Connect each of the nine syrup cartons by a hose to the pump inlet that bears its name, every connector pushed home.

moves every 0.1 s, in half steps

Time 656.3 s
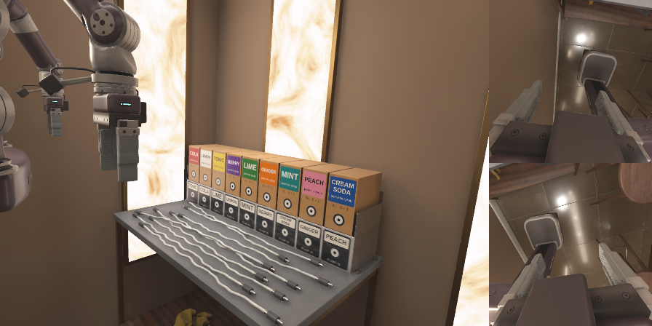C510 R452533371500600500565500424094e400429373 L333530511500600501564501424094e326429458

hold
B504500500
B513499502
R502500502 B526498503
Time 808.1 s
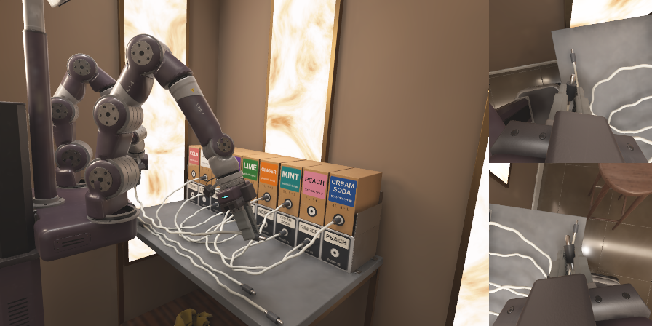C510 R513579418540590485457504410016e446473430 L394579543484591539592500538015e365472505

R511478579502482500500 L528486562500520500500
R514472601502476500500 L535482575502526500500
R516470613504474499500 L540478583502528498500
R515470615506474499500 L540478587502530500500
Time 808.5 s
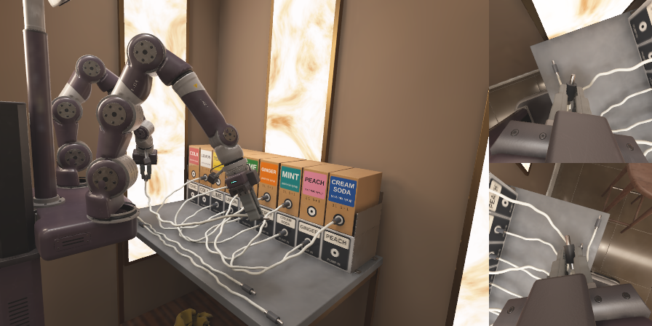C510 R517573439542590492472505404016e443471436 L402576559491591541598500521015e368472510

R514470613506472499500 L540478587502530500500
R512468613504472499500 L540478585502532500500
R510468614504472501500 L540478583502530500500
R500474611504474501500 L536484575502530498500
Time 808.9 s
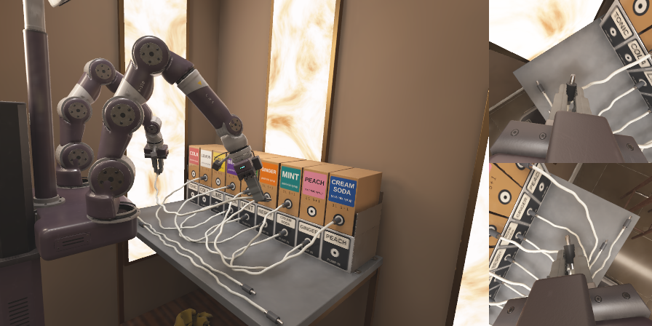C510 R519567462543590502490507401016e443471441 L410572576500591542600500500015e372473517

R485480610506474499500 L529492564502528498500
R467488607506476499500 L520502549502524500500
R450494605504476501500 L514508536502522500500
R442498603504476501500 L511512531502522498500
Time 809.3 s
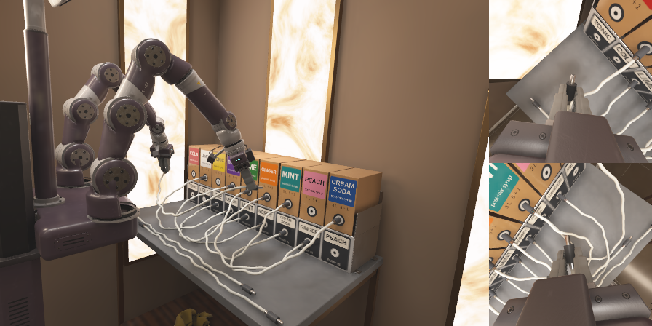C510 R512565484542590511507509401016e441471446 L414573586507591542598500482015e375475523

R439500601504478501500 L509514529500522498500
R437500601504478501500 L509516529500520500500
R437500601504476501500 L511516529500520500500
R439500601504476501500 L511514529500520500500
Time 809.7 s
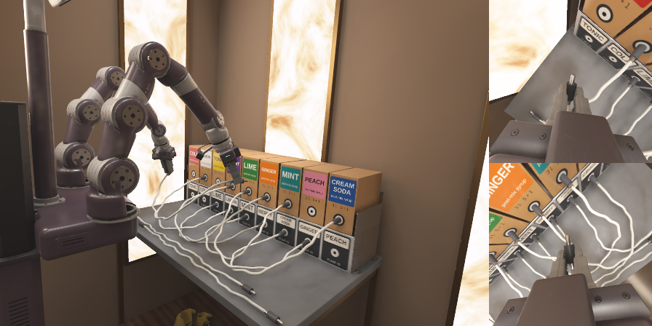C510 R501565502540590518521511403016e438471451 L416576592513591540595500470015e377477529

R439500601505478503500 L510514527500520500500
R440500603505478503500 L508514527502520500500
R440500603504476501500 L511514529502522498500
R439500601504476501500 L508516527500522500500
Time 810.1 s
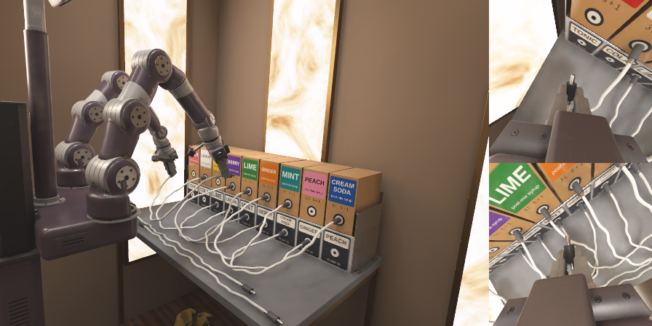C510 R488565526535590527537513408016e437474459 L419580599520590538589500454015e379480535

R437500601505476503500 L510514527500520500500
R437500599503478504500 L510514527500520500500
R439498599502478502500 L510514527500520500500
R441500599504478501500 L510516527502522500500
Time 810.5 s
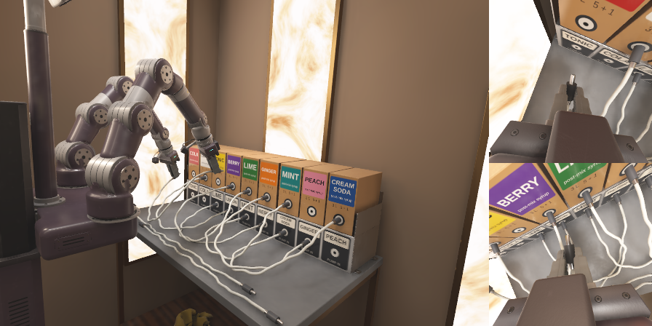C510 R475565547530590533551514415016e436478470 L421584605524591534581500442015e380483542

R441502601504476501500 L510518527502522498500
R447510596505478503500 L510530525500518500500
R456522590505480503500 L512548524500516500500
R469538582502484502500 L516572524500512500500
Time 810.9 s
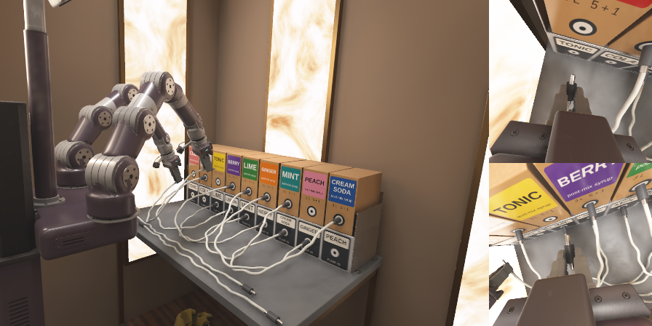C510 R466568565524589538561516423016e435485482 L423590610528591531574500432015e382490549

R482552574502486502500 L518590523502510500500
R492556560502488502500 L518598521502508500500
R499554545502492502500 L517596518502506500500
R505548530502496500500 L514584512
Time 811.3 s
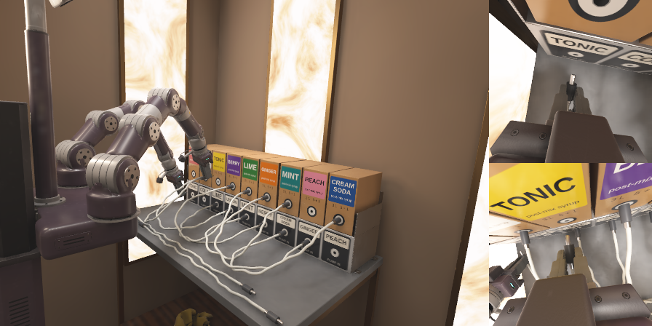C510 R463580579520590540567517428016e436496493 L428612616530591529569500428015e387505559

R511542516502498500500 L509568507502502500500
R511532508 L507548503
R509522505 L504530501
R504510501 L502514498
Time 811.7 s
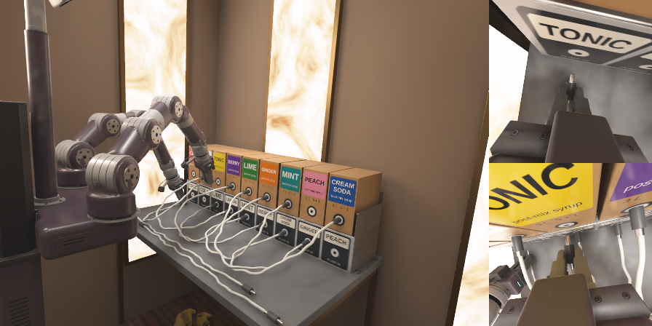C510 R465587581519589541568517429016e438502497 L429621618531590530569500428015e390515562

R502502498 L499506496500500500510
L499506496500500500509
hold
L500502498500500500500
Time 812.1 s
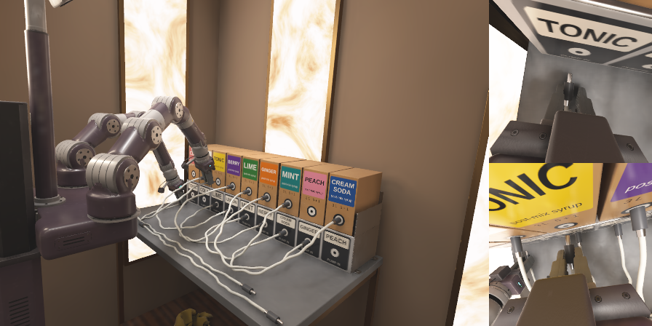C510 R465587581520589541568517429016e438503497 L429623618531590530569500428023e390516562

L499508496
L499510496
R500498498
hold
hold
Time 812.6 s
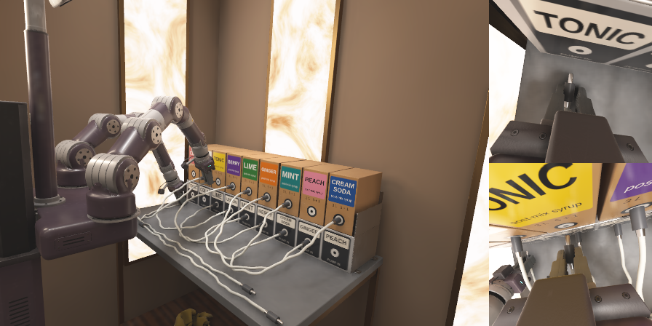C510 R465587581520589541568517429016e438503497 L429624618531590530569500428023e390518563

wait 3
R501498496 L501498494
hold
hold
R499498496
hold
hold
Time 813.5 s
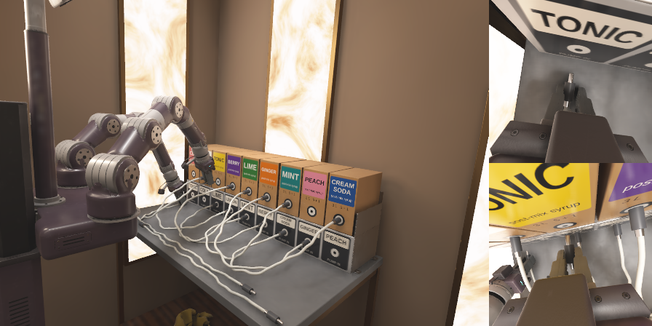C510 R466587581520589541568517429016e438502497 L429624617531590530569500428023e390518563

hold
hold
L499500496
L497500494500500500477
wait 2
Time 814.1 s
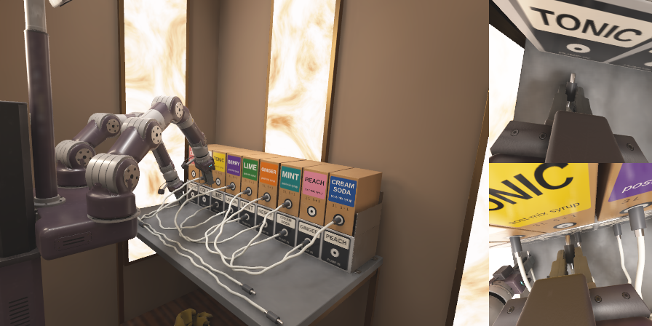C510 R466587581520589541568518429016e438502497 L429624617531590530569500428016e390518562

hold
L497498496
L500490498
L500476498
L502460500
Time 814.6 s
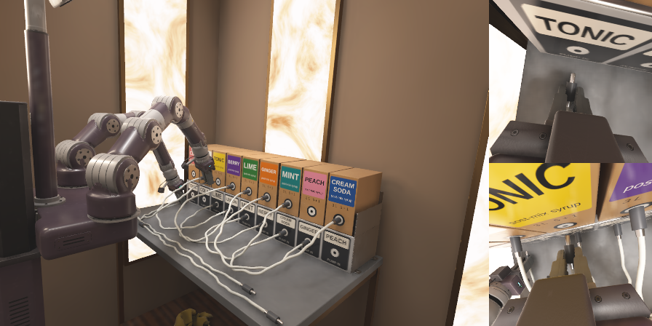C510 R466587581520589541568517429016e438502497 L429621617531591529569500428016e390516562

L502450502
L502456502
L502468500
L502482498
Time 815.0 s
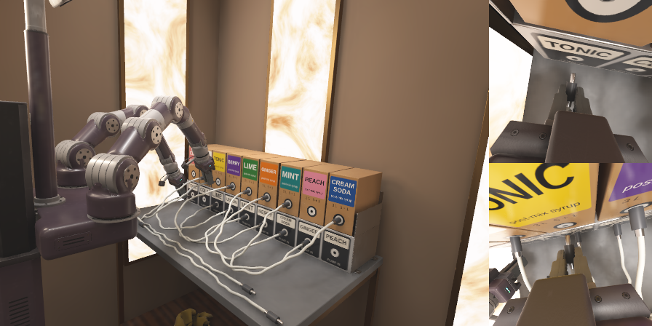C510 R466587581520589541568517429016e438502497 L430614618531591529569500428016e389510561

hold
L500496498
hold
hold
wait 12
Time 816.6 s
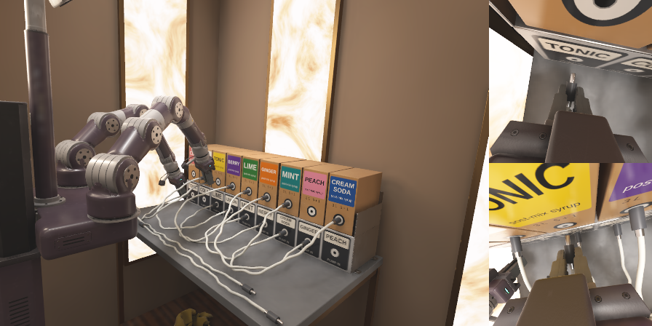C510 R466587581520589541568517429016e438502497 L430613618531591529569500428016e389509561

R504500501 L505498507498500500500
R507502505 L513498516
R511502508 L515500516
R512500510 L514498512
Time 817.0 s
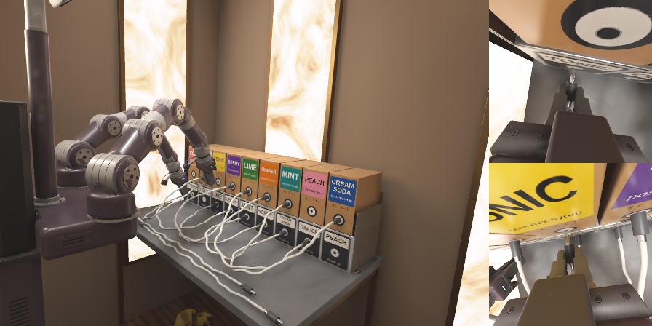C510 R467588583519589540568517429016e439504498 L432614621530591528569499428016e390511562

R514496510 L512498510
R514496510502500500500 L512498510
R514496512 L514496512
R516498514 L516498514
